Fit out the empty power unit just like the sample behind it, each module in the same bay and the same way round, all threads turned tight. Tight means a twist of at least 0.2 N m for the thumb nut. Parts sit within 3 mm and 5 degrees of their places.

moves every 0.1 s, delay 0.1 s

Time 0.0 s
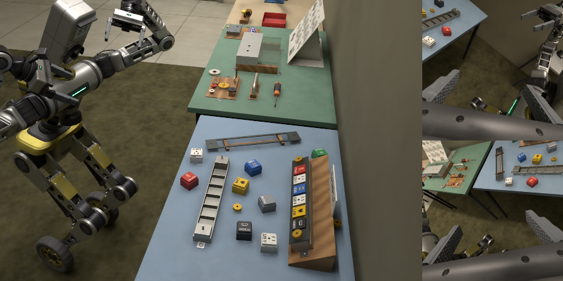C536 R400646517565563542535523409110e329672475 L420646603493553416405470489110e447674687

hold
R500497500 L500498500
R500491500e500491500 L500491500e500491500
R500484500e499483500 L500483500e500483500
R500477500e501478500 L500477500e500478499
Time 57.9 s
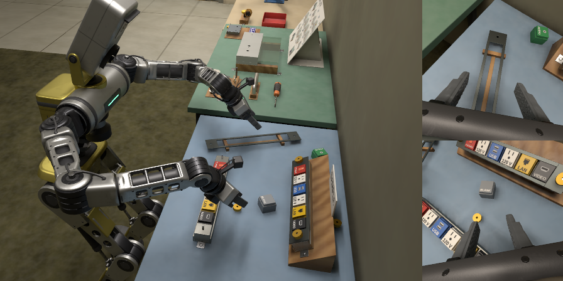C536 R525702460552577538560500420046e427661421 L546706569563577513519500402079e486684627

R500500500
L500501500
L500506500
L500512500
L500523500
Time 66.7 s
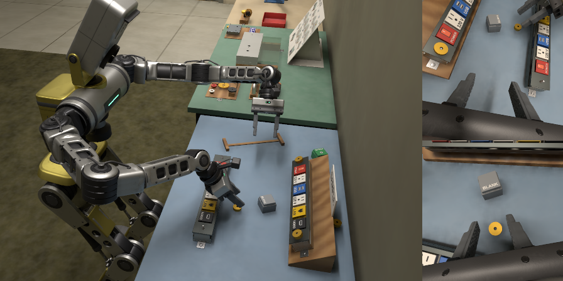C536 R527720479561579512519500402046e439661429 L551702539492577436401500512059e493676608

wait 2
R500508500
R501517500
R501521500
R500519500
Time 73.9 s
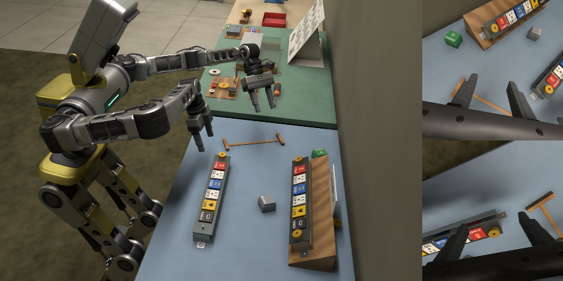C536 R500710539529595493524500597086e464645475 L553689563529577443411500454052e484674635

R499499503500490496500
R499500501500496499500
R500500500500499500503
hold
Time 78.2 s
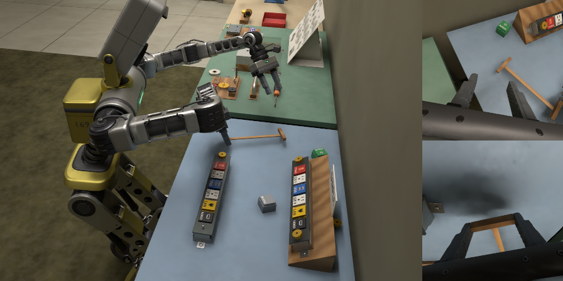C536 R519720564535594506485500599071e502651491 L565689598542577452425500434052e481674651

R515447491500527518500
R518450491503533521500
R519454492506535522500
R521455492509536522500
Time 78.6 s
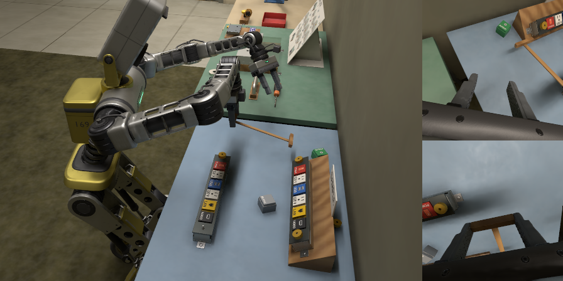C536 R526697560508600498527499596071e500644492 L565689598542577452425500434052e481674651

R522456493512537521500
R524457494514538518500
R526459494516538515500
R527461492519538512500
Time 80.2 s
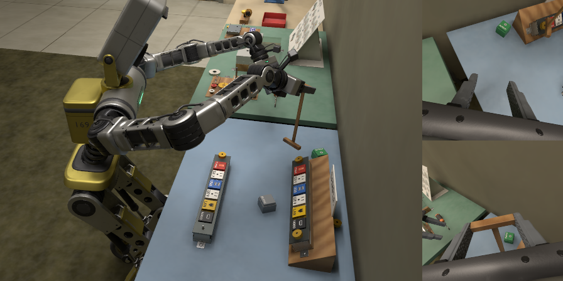C536 R578648533574541553559499419071e488637452 L565689598542577452425500434052e481674651

R524493474506528490500
R527494467505531488500
R529496462503533487500
R526501459502531489500
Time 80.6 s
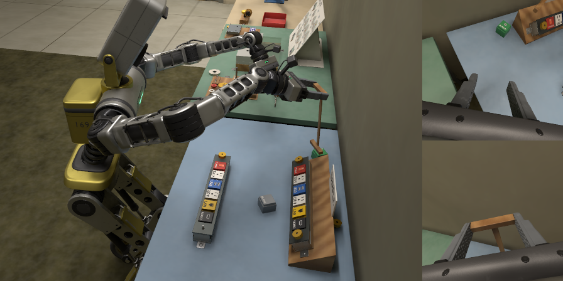C536 R588646520595524518519499402071e488634455 L565689598542577452425500434052e481674651

R522509458501525493500
R518517462501516499500
R513522467501509504500
R510524471501504506500e500506493
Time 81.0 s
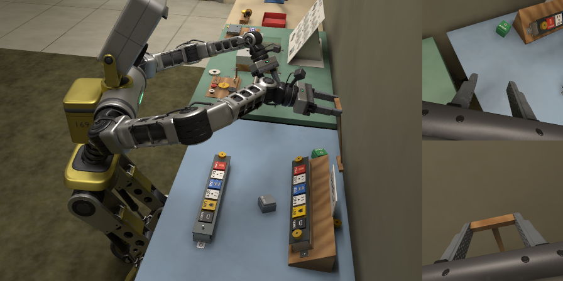C536 R598651504598517488487500401071e493639460 L565689598542577452425500434052e481674651

R508525473501502507500
R508524474501501507500
R508525475501501507500
R508525475501501507500
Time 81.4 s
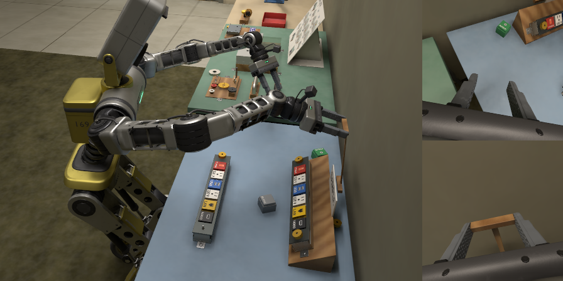C536 R602662492595527485484500401071e493642456 L565689598542577452425500434052e481674651

R507524476501501507500
R506519479501501506500
R504513485501501504500
R502507493
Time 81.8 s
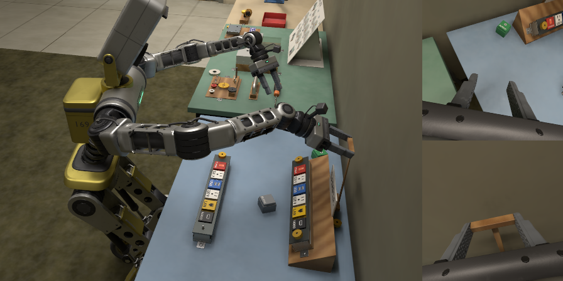C536 R605671482592536484483500402071e493646454 L565689598542577452425500434052e481674651

hold
R500500500
hold
R500500500
R499502496
R498505492
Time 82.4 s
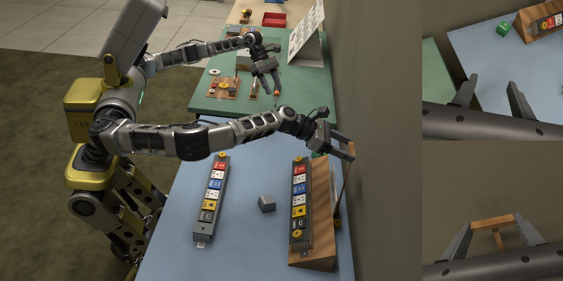C536 R605672481591537483482500402071e493647453 L565689598542577452425500434052e481674651

R497506489
R497504487
R497501485e494499491
R497500483e493497491
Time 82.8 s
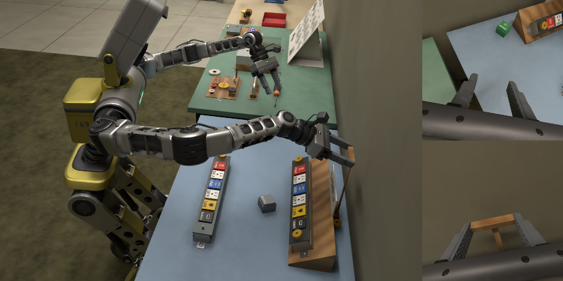C536 R604674477591537483482500402071e491648450 L565689598542577452425500434052e481674651

R497499481
R496500479
R495500478
R496500478
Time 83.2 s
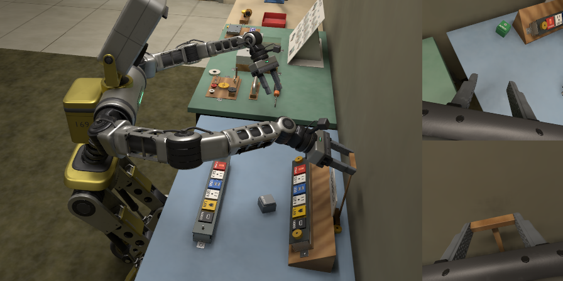C536 R603674468591537484482500402071e488648445 L565689598542577452425500434052e481674651

R496500479
R496500478
R496500478
R496500478
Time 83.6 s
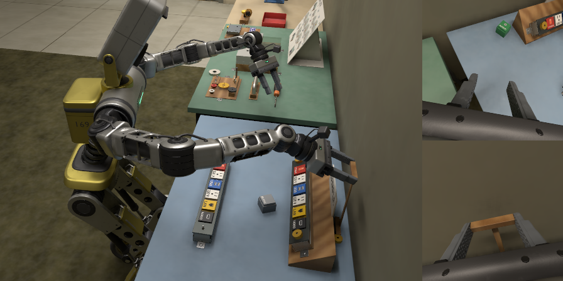C536 R601674459591537484482500402071e485649440 L565689598542577452425500434052e481674651

R496500478e492498492
R495499478
R495499478499500501500
R496500479
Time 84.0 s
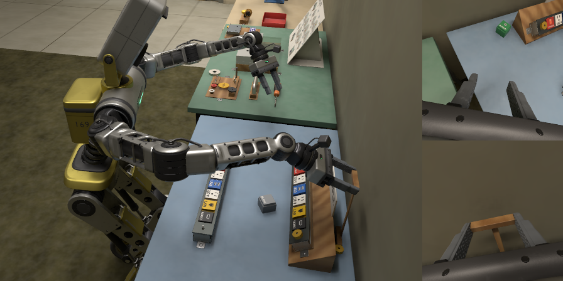C536 R599674449591537484482500402071e481649436 L565689598542577452425500434052e481674651

R496500478
R496500478
R496500478
R496500478
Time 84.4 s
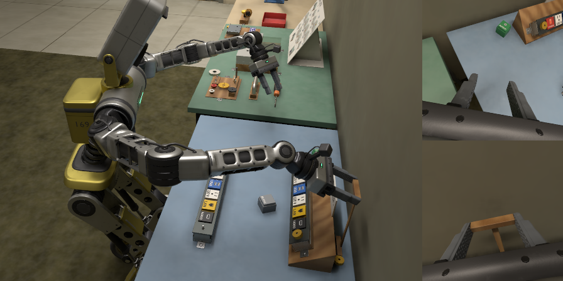C536 R598674440591538484482500402071e477650433 L565689598542577452425500434052e481674651

R496500478
R496500478
R495500478e493499495
R495500479e494498496
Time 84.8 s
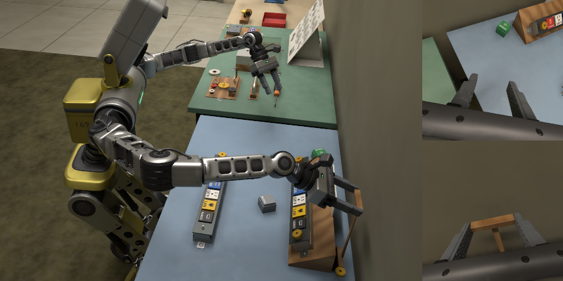C536 R596674430591538484482500402071e475651430 L565689598542577452425500434052e481674651

R497499483
R498500487
R499500493
hold
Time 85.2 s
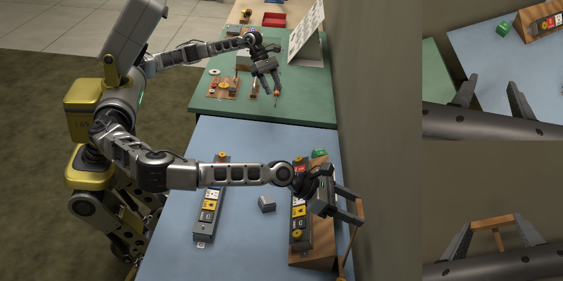C536 R595674423591538484483500402071e473651428 L565689598542577452425500434052e481674651

hold
hold
R507499501
R513499499
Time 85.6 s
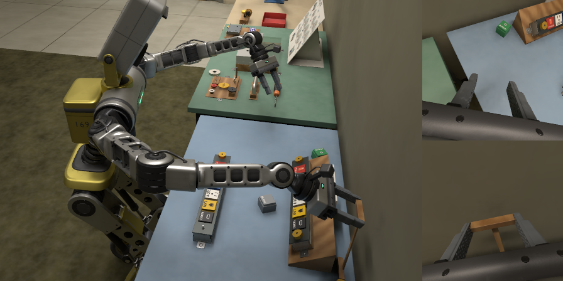C536 R595674422591538483482500402071e472651428 L565689598542577452425500434052e481674651

R515499493500500499500
R513499485
R505499477500500500500
R498499473
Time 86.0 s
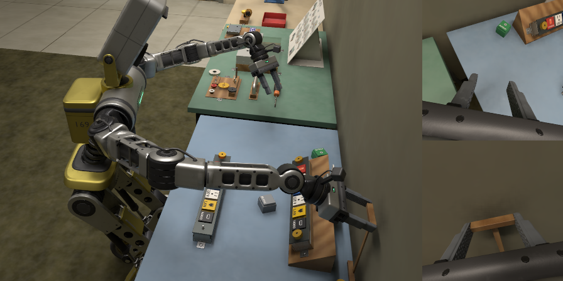C536 R601674418591537484483500402071e478652433 L565689598542577452425500434052e481674651

R493499473
R490500478
R487500488
R485500497
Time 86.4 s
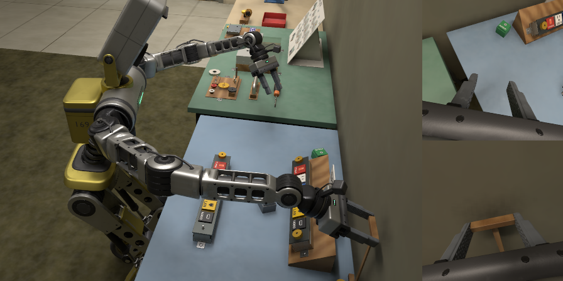C536 R598674407591537484482500402071e477655431 L565689598542577452425500434052e481674651

R480499502
R474500505
R471500506
R471501506e469499485
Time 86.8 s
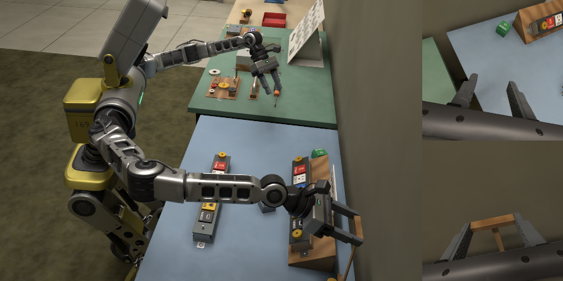C536 R588674408591537483482500402071e467654424 L565689598542577452425500434052e481674651

R471501507
R471500507
R471500506
R471500505
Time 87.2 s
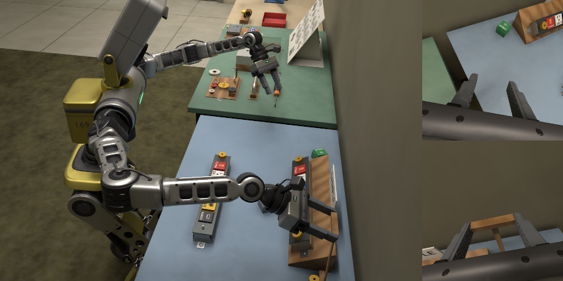C536 R575674411591537483482500402071e454655418 L565689598542577452425500434052e481674651

R471500506
R471500506
R471501506
R471500505
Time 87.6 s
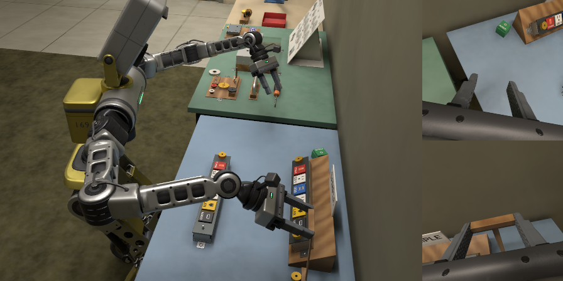C536 R562674413591537483482500402071e442662414 L565689598542577452425500434052e481674651

R472500505
R473500506
R477500505
R483500503
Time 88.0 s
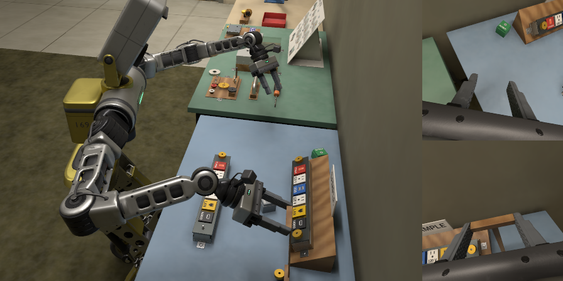C536 R550674415591537483482500402071e432669413 L565689598542577452425500434052e481674651

R491501502
R497500501
hold
hold
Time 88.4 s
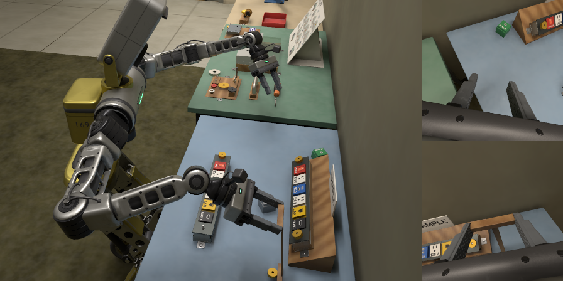C536 R546674416591537484482500402071e428672413 L565689598542577452425500434052e481674651

hold
R501493500
R501483501500499500500
R501470508500493502500
R501462517501486503500
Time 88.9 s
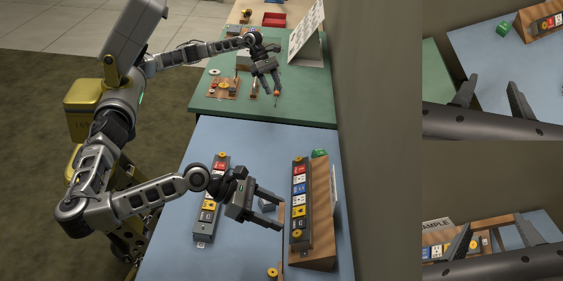C536 R547670416591538484483500401071e429671413 L565689598542577452425500434052e481674651

R499469532500475506500
R497481543499465508500
R496489550498459508500
R494492553497457508500e524477504
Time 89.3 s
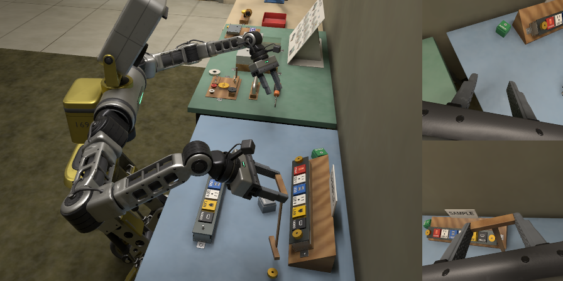C536 R546658429587546516518500402071e434665413 L565689598542577452425500434052e481674651

R491494554496457508500e528473506
R488495555494457507500e533470510
R486499557493457506500
R485499558492457505500
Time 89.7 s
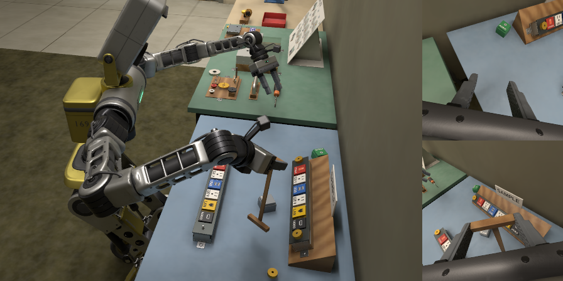C536 R542655452555558560574500432071e446654416 L565689598542577452425500434052e481674651

R484502559490457504500
R484504559489458503500
R483505560489459501500e542478533
R483506560489459499500e540479538
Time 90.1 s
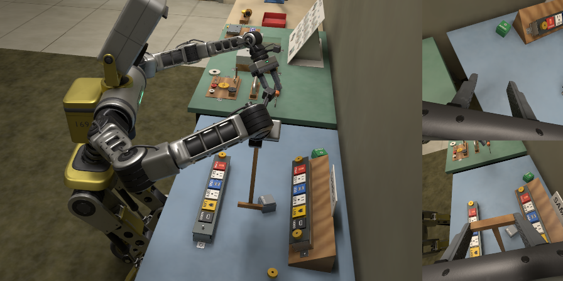C536 R535656477507570571600500491071e465644426 L565689598542577452425500434052e481674651

R483507560489459497500e539483542
R484508559489460496500e537486546
R486512558489462493500e533487548
R487517556489463490500e527489549
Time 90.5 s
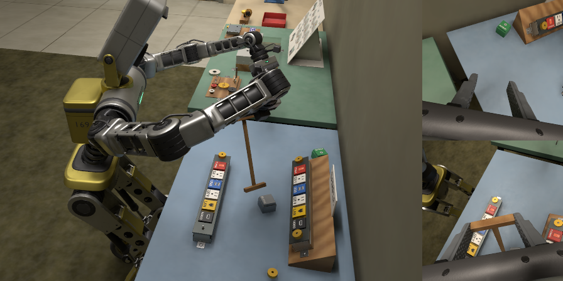C536 R527659503471581551586500551071e482636444 L565689598542577452425500434052e481674651

R489524553489465487500e521491547
R491530551489467484500
R493537547490470481500
R495543544491474478500
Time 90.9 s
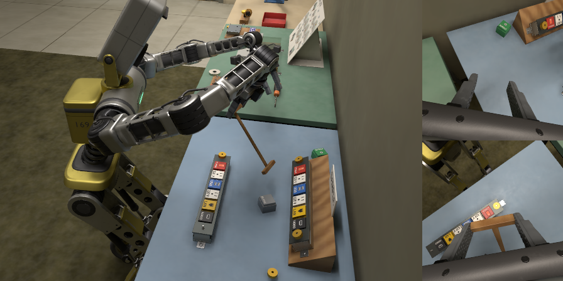C536 R522669527469593518548499588071e491632465 L565689598542577452425500434052e481674651

R496547540493478476500
R497550537495480475500e504498523
R499552536497482474500e503498523
R499552535499483473500
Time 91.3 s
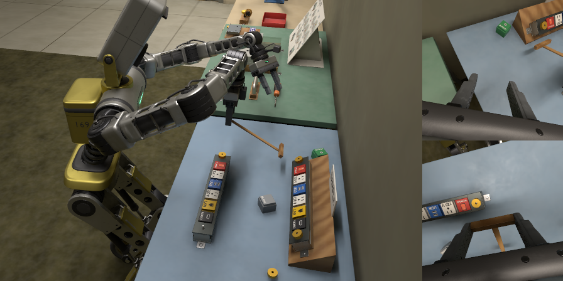C536 R520689545500600500513500599071e494632477 L565689598542577452425500434052e481674651

R499551534501484474500
R499550532502485477500
R499546524502489483500
R499542514502493490500
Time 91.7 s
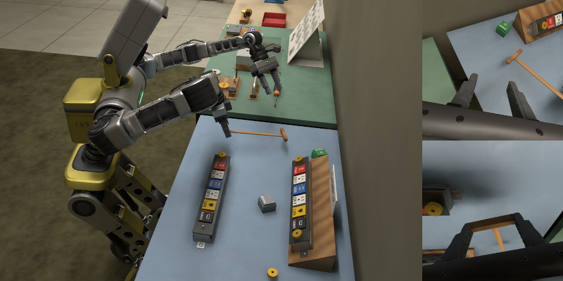C536 R519712560537593505487500599071e496634491 L565689598542577452425500434052e481674651

R500532506502497495500
R500522502
R500511500
hold
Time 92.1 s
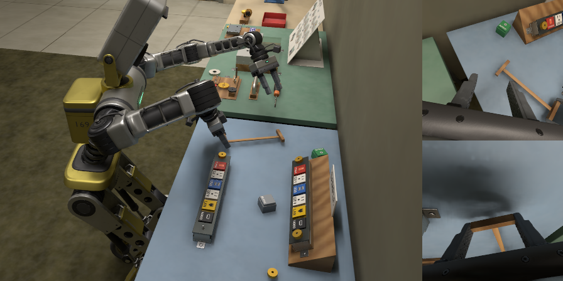C536 R518726564545589510480500598071e498640497 L565689598542577452425500434052e481674651

hold
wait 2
R500501500
R500503500
R499504500
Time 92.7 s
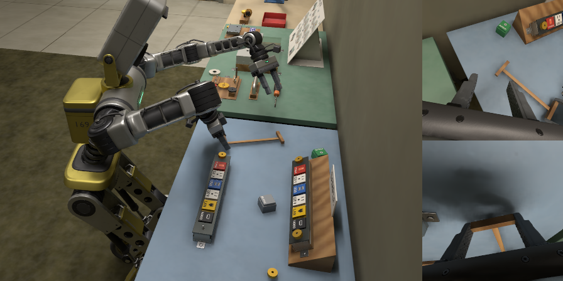C536 R518727564545589509480500598071e498641498 L565689598542577452425500434052e481674651

R500504500500500501500
R500504500
R500503500
R499503500
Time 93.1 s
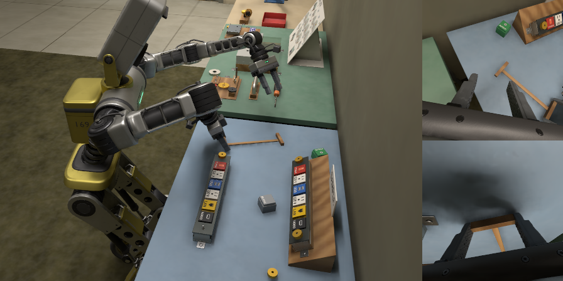C536 R518729564545589509481499598071e499642498 L565689598542577452425500434052e481674651

hold
hold
hold
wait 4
R499501500500500501517
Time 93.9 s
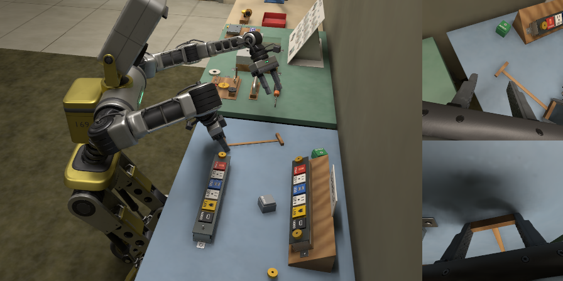C536 R518730564545589509480500598071e499642498 L565689598542577452425500434052e481674651

hold
hold
hold
R501496500
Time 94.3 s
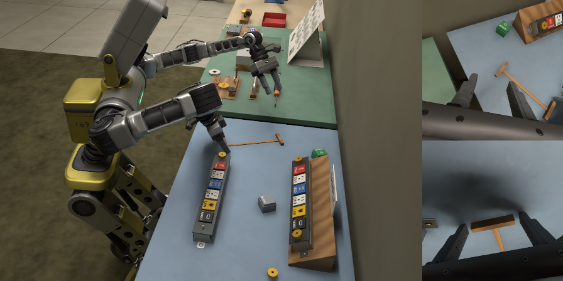C536 R518730564545589509480500598088e499642498 L565689598542577452425500434052e481674651

R500489500
R501477497500501500500
R502463491499503500500
R504460478499507502496e490474477 L498501497501498501500
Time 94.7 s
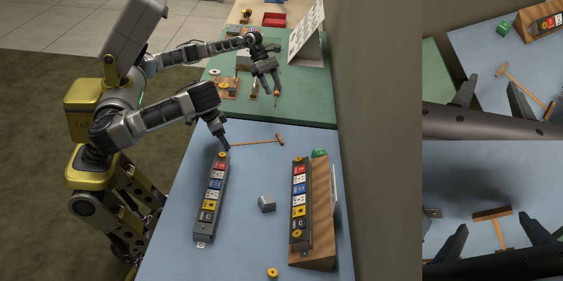C536 R518723563545589509482500598088e498639496 L565689598542577452425500434052e481674651

R507469459500513504500 L494503493502493502500
R510483444500519505495 L488506484504486504497
R512497435500522506500 L480510473506477507500
R512504434500522506496 L473512464506469509500e515497484
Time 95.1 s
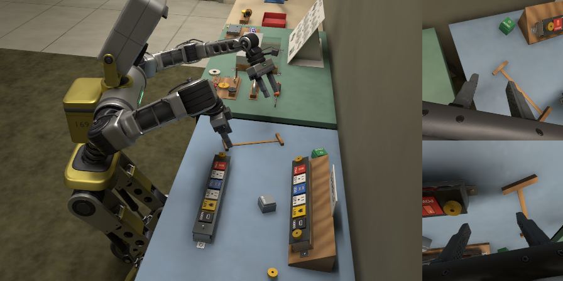C536 R522711544540592499504499600079e494631482 L561691593545581462436499423049e480674651

R511506434501522506500 L468513460506463511500e524498472
R511505435501522506496 L464515457504460513500e530495461
R511505435502522506500e483506458 L462516455503459515500
R512505434502523505496e482507459 L461515453501459516497e528488448
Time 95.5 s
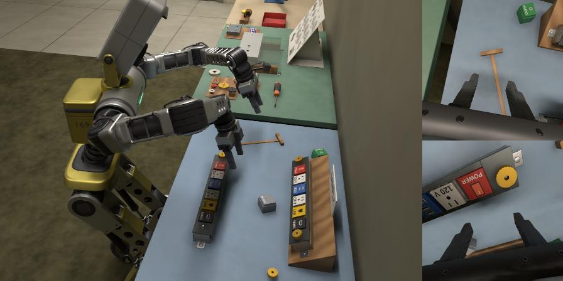C536 R527714515529595489536500593071e490633461 L547697575542591494486499401049e490672641

R512505434502523505500e481513459 L459515452498459515500e522478450
R511506435503523505495e481522459 L459515451496458514500e516472454
R511505435504522505500e480525462 L459515450494458514500e510473457
R512505435504522504496e479526467 L461514450492459513500e508485461
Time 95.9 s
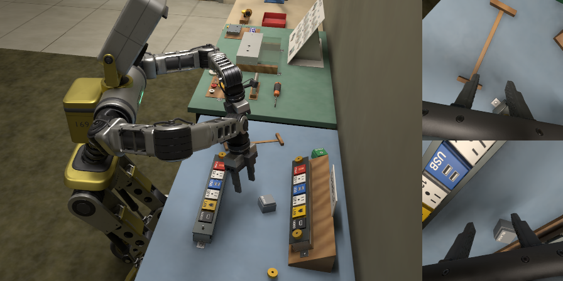C536 R533716486517598486566499575062e482639442 L530704553519598510546500411046e500664619

R512505435504523504500 L464513453490462511500e505502468
R512505435504523504496 L471510460491469508500
R512504436505523503500 L480507473493479505500
R512505436505522502496 L488504484496488503500
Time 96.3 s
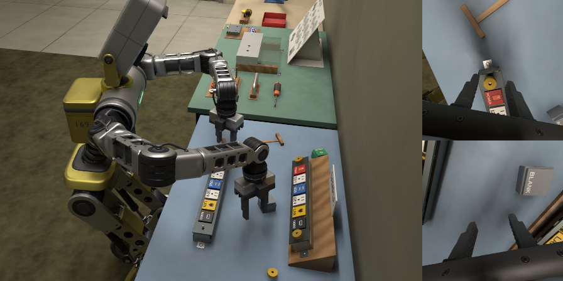C536 R538718458506599489588500548054e474648430 L516709534502600503584500445046e503662605

R513505437505522501500 L495501493498494501500
R512505439505522501497
R511504445504520501500
R510503454504516501500
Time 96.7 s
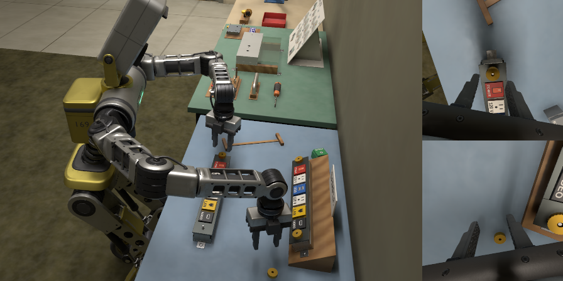C536 R544720431501600497599500516047e472654427 L514710532500600500588500452046e503663603

R508502467503512500500
R505501480501507499500
R503500491500503499500
hold
